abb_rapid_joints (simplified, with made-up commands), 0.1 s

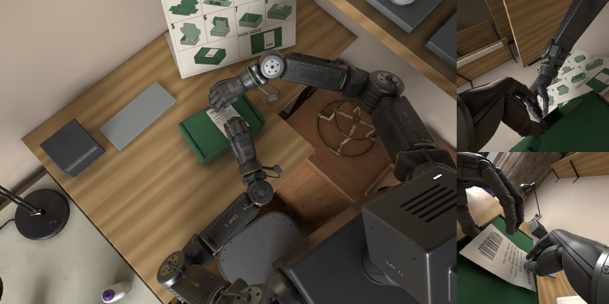R joints 62 35 -70 85 110 -46 -53, 547 -20 84, 6 37 -93, 15 92 37, 2, tips 14 33 104, 18 48 105, 3 48 105, -10 48 102, -24 50 92. L joints 27 24 -76 117 -65 -67 85, 467 -29 102, 87 -19 -46, -45 10 -89, 37, tips 13 -11 103, 17 -61 105, 3 -60 106, -11 -61 102, -23 -62 92. Torso joints 799. Base. Camera 217 225 943, 22 -21 -95, -54 -84 6
T_ROB_R: MoveAbsJ [61.6,35.0,-69.8,84.9,109.9,-46.0,-53.0], v10, fine, tool0;
T_ROB_R: g_MoveTo 2.2;
T_ROB_R: Set_thumb [13.6,32.8,104.4];
T_ROB_R: Set_index [17.6,47.6,105.2];
T_ROB_R: Set_middle [3.3,47.5,105.4];
T_ROB_R: Set_ring [-10.1,47.7,101.9];
T_ROB_R: Set_little [-23.6,49.8,91.6];
T_ROB_L: MoveAbsJ [26.5,24.4,-76.0,116.7,-65.0,-66.8,84.8], v10, fine, tool0;
T_ROB_L: g_MoveTo 36.8;
T_ROB_L: Set_thumb [13.4,-11.0,103.2];
T_ROB_L: Set_index [17.1,-60.5,105.2];
T_ROB_L: Set_middle [3.2,-60.4,105.6];
T_ROB_L: Set_ring [-10.7,-60.9,101.7];
T_ROB_L: Set_little [-23.5,-62.2,92.0];
Set_torso [798.9];
Set_base [0.0,0.0,0.0];

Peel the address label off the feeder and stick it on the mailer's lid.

T_ROB_R: MoveAbsJ [61.1,34.7,-69.9,84.3,109.9,-45.9,-53.7], v30, fine, tool0;
T_ROB_R: g_MoveTo 14.8;
T_ROB_R: Set_thumb [9.8,20.5,106.4];
T_ROB_R: Set_index [17.5,48.2,105.4];
T_ROB_R: Set_middle [3.6,47.7,105.5];
T_ROB_R: Set_ring [-10.1,48.3,101.9];
T_ROB_R: Set_little [-23.5,50.5,91.7];
T_ROB_L: MoveAbsJ [26.3,24.5,-76.0,117.2,-64.8,-67.1,84.4], v20, fine, tool0;
T_ROB_L: g_MoveTo 38.9;
T_ROB_L: Set_thumb [13.5,-8.7,102.9];
T_ROB_L: Set_index [17.0,-60.6,105.5];
T_ROB_L: Set_middle [3.3,-60.7,105.7];
T_ROB_L: Set_ring [-10.8,-61.2,101.7];
T_ROB_L: Set_little [-23.5,-62.8,92.0];
Set_base [-0.1,-0.1,0.0];
